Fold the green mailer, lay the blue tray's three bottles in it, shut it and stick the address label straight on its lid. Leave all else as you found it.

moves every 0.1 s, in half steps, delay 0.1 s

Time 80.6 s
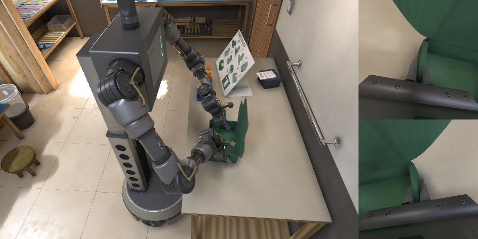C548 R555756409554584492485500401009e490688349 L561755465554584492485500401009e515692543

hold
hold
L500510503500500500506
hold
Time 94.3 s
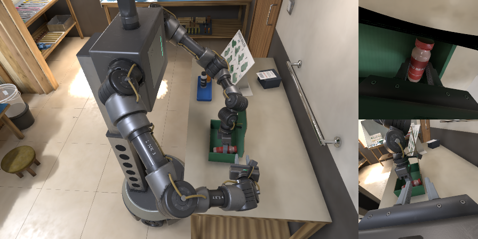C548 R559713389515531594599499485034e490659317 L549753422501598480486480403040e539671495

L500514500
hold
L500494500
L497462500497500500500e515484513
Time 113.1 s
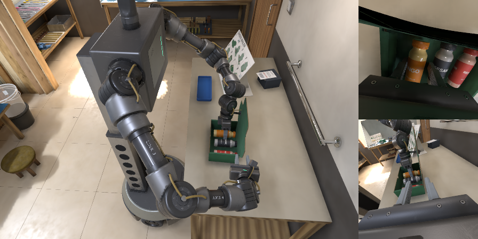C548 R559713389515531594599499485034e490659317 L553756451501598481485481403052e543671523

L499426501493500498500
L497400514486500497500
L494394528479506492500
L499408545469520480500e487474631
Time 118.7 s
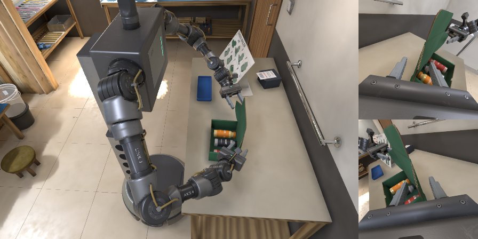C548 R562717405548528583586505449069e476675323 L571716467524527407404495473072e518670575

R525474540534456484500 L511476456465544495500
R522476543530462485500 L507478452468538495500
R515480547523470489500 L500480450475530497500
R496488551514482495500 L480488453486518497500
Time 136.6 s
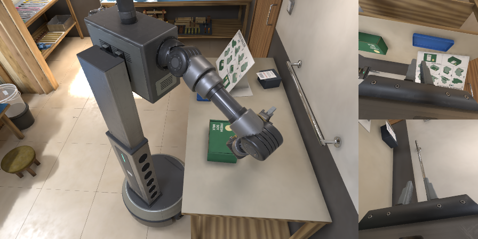C548 R606700454566503575507400498030e567649372 L484702547564576492512500599012e393640600

B500500568
R499500499 B500500565
B500500560
B500500554
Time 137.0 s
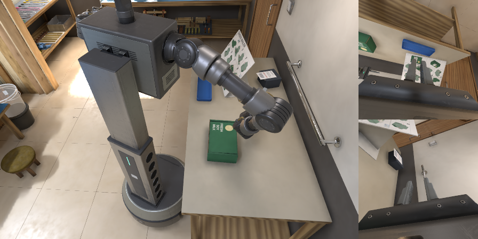C548 R602700488549503587507400500030e581649398 L465702554565576505492500600012e366640588

B500500548
R500500497 B500500541
L503498500 B500500535
B500500528
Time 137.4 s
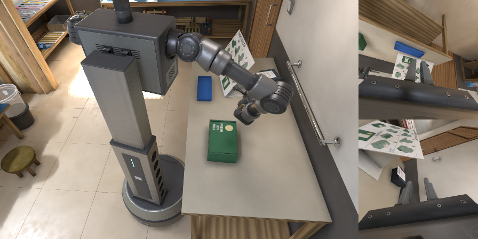C548 R596700510537503593507400501030e587649417 L451702557563576514478500598012e350640578

R501500499 B500500521
B500500513
R502500496 L501500499500502500500
hold
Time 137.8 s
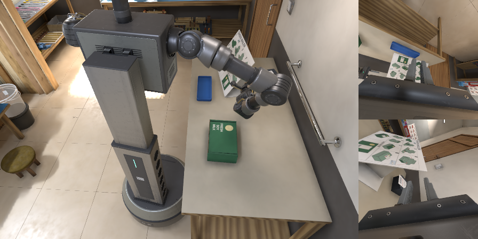C548 R593700519531503595507400501030e589649423 L446702557562576518473500596012e345640574

hold
hold
hold
hold
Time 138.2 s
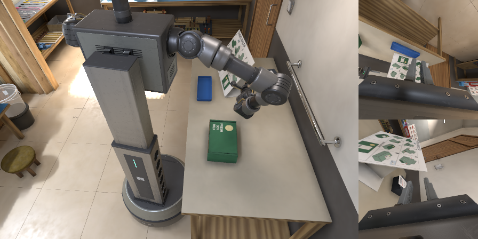C548 R593700518531503595507400501030e589649423 L446702557562576517474500596012e345640574

R500506500e500506500 L500506500e500506500
R500520500e500522500 L500520500e500522500
R500538500e500538500 L500538500e500540500
R500552500e497552500 L500554500e497552497
R500554500e496552498 L500554500e496554496
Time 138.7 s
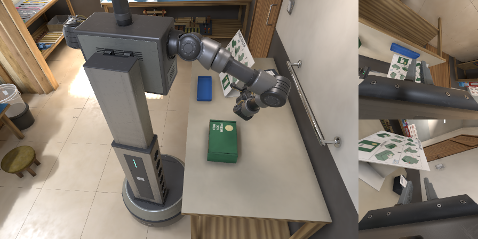C548 R593706518531503595507400501030e589655423 L446707557562576517474500596012e345647573

R500550500e496550498 L500550500e497550497
R500544500e500544500 L500544500e499546499
R500542500e500542500 L499542499e500544500
R500540500e503540500 L500540500e501540501
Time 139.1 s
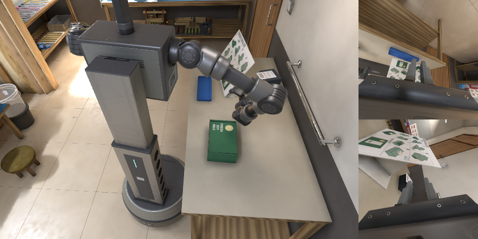C548 R593716518531503595507400501030e588665423 L446717557562576517474500596012e344656573

R500530500e507532502 L500530500e504528507
hold
hold
hold
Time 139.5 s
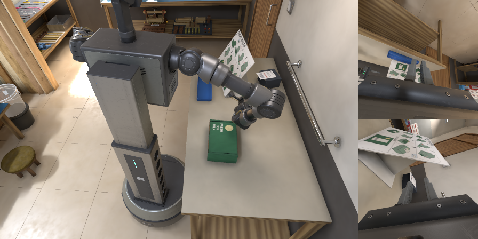C548 R594720518531503595507400501030e589668423 L446722557562576517473500596012e345660574

hold
hold
R535500516500502500500
R571500531500504500500
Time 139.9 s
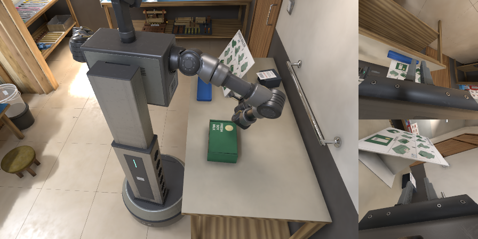C548 R594720518531503595507400501030e589668423 L446722557562576517474500596012e345660574

R592498544500504500500
R588500549499504499500
R581498558499504499500
R572498569
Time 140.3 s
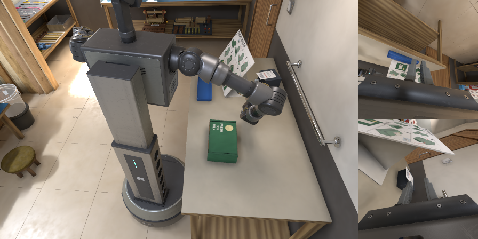C548 R611720527534503594507400501030e591669428 L446722557562576517473500596012e345660574

R562498576499502501500
R554498576
R533498552
hold
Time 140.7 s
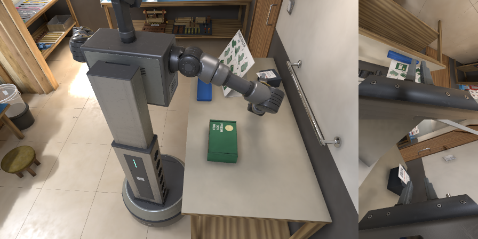C548 R623720542535503594507400501030e591673435 L446722557562576517473500596012e345660574

hold
hold
hold
hold
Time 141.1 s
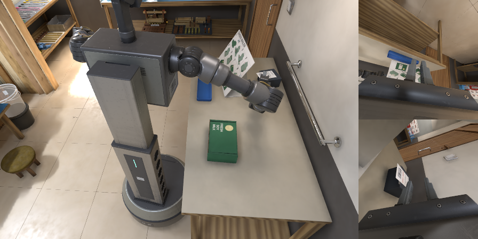C548 R623720543535504594507400501030e591673435 L446722557562576517474500596012e345660574

hold
hold
hold
R498530516500500500512
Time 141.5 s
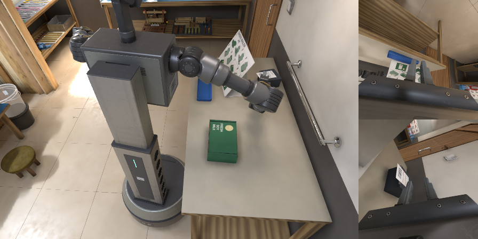C548 R623720543535504594507400501030e591673435 L446722557562576517474500596012e345660574

R498562530
R498584538
R499582540500498500500
R501566541
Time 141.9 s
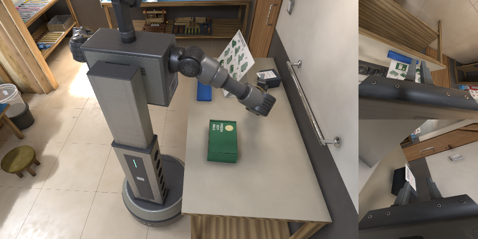C548 R623734549534504594507400501042e584688442 L446722557562576517473500596012e345660574

R505546543
R512524544
R515508544
R516498543
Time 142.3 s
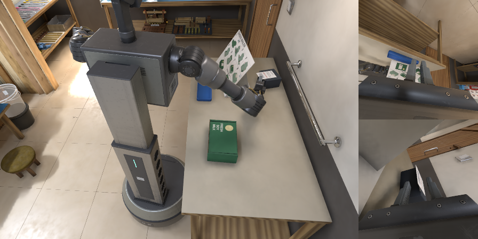C548 R625740558534503594507400501042e580695452 L446722557562576517473500596012e345660574

R515496539
R509496524
hold
hold
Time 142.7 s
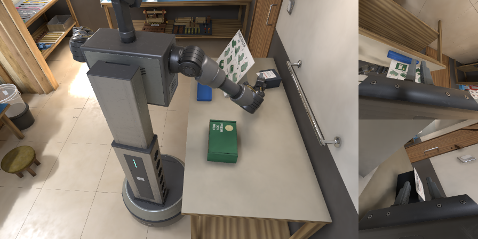C548 R627739564534504594507400501042e579696457 L446722557562576517474500596012e345660574

R499500499500500500460
R500500500500500500460
R500500500500500500460
R500500500500500500463
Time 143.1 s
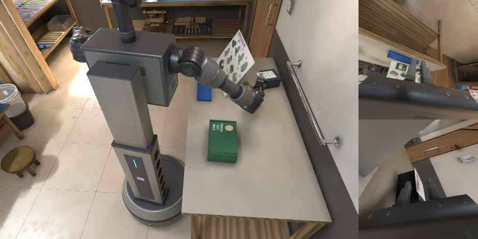C548 R627739564534504594507400501023e579696457 L446722557562576517474500596012e345660574

hold
hold
R500494500
R497476500
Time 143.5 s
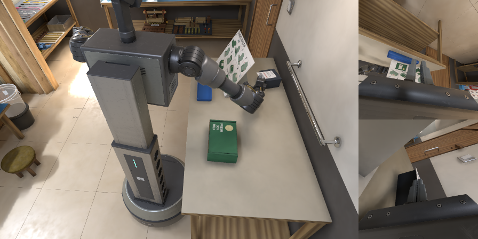C548 R627739563534504594507400501000e579696456 L446722557562576517473500596012e345660574

R494456497
R489444486e535452464
R486442471
R484452446
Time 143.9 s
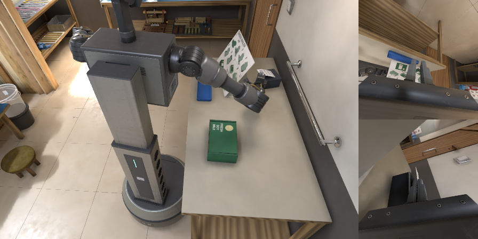C548 R625729561534504594507400502000e585687450 L446722557562576517474500596012e345660574

R480466425
R478476410
R477478409
R471478412
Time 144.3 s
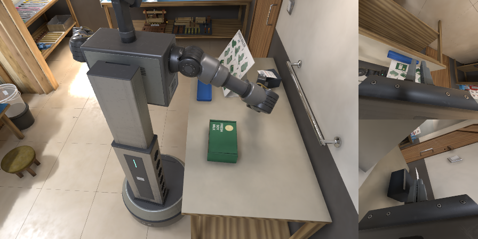C548 R621724545534504594507400502000e589677437 L446722557562576517474500596012e345660574

R461480416
R448482425
R435484432
R425486442
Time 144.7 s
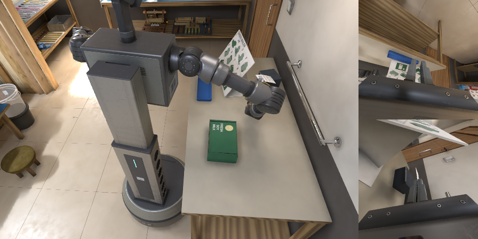C548 R611720529534504594507400502000e591668428 L446722557562576517474500596012e345660574

R420488449
R416490453
R415490454
R415490454
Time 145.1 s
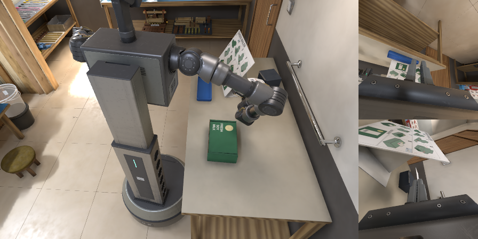C548 R595718519534504594507400502000e590667423 L446722557562576517474500596012e345660574

R415490454e470522451
R415490454e458526433
R415488451e448528425
R415488451e448524434
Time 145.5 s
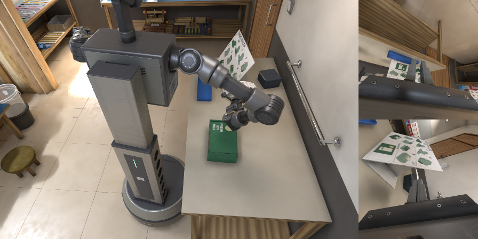C548 R578716510534504594507400502000e583671412 L446722557562576517473500596012e345660574

R422490456e443524435
R450492473
R479496490
hold
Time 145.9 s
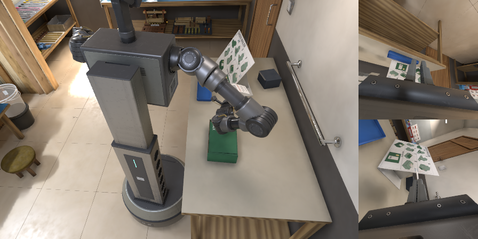C548 R568714504534504594507400501000e575674403 L446722557562576517473500596012e345660574

hold
hold
hold
hold
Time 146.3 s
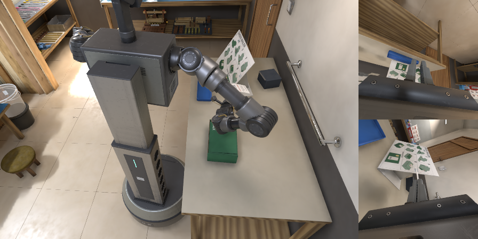C548 R568714504534504594507400501000e575674403 L446722557562576517473500596012e345660574

B500500496
B500500490
L500500500 B500500481
B500500473
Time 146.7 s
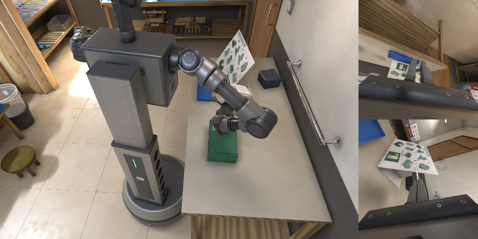C548 R569714502536504593507400501000e575674402 L448722557563576516475500597012e347660575

R500500497 B500500465
B500500458
B500500452
L501500499 B500500445
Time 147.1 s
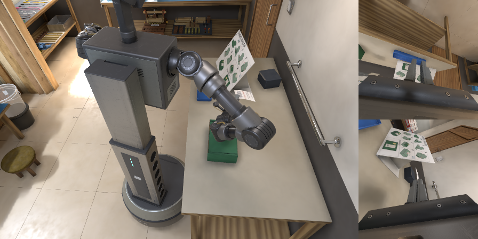C548 R573714484547504588507400500000e566674384 L461722555564576508488500599012e363660586

R501500499 B500500439
B500500435
B500500430
R499500499 B500500425
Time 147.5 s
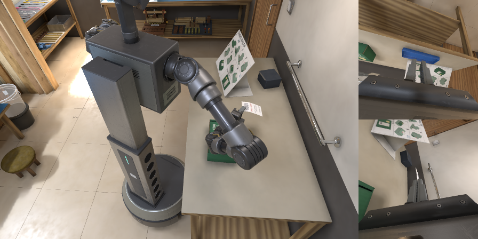C548 R577714458564504577507400499000e550674360 L480722549565576495507500600012e390660599

B500500421
B500500420
L501500499 B500500418
B500500416
